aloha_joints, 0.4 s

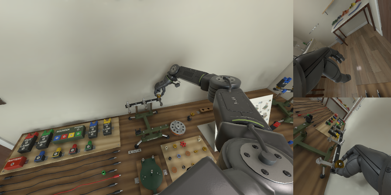R joints 76 58 -90 55 129 -64 -77, 569 -402 1032, -2 2 -100, 48 88 0, 12, tips 13 23 104, 13 57 105, 5 37 53, -8 36 47, -18 35 43. L joints 108 71 -126 61 66 -74 91, 469 685 1109, -1 0 -100, 8 -100 0, 44, tips 12 -11 105, 20 -67 105, 6 -68 105, -8 -34 55, -18 -33 50. Torso joints 866. Base. Head -30 43. Camera 126 -41 1541, 63 -37 -68, -51 -86 0
[1.887, 1.237, -2.199, 1.063, 1.157, -1.297, 1.586, 0.55, 0.012, -0.011, 0.105, 0.020, -0.067, 0.105, 0.006, -0.068, 0.105, -0.008, -0.034, 0.055, -0.018, -0.033, 0.050, 1.328, 1.004, -1.579, 0.957, 2.248, -1.119, -1.343, 0.15, 0.013, 0.023, 0.104, 0.013, 0.057, 0.105, 0.005, 0.037, 0.053, -0.008, 0.036, 0.047, -0.018, 0.035, 0.043, 0.866, 0.000, 0.000, 0.000, -0.531, 0.752]

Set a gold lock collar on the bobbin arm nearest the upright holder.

[1.886, 1.237, -2.199, 1.062, 1.157, -1.297, 1.586, 0.55, 0.012, -0.011, 0.105, 0.020, -0.067, 0.105, 0.006, -0.068, 0.105, -0.008, -0.034, 0.055, -0.018, -0.033, 0.050, 1.311, 0.993, -1.574, 0.941, 2.251, -1.113, -1.357, 0.00, 0.013, 0.037, 0.101, 0.015, 0.043, 0.101, 0.005, 0.037, 0.053, -0.008, 0.036, 0.047, -0.018, 0.035, 0.043, 0.866, 0.000, 0.000, 0.000, -0.530, 0.752]
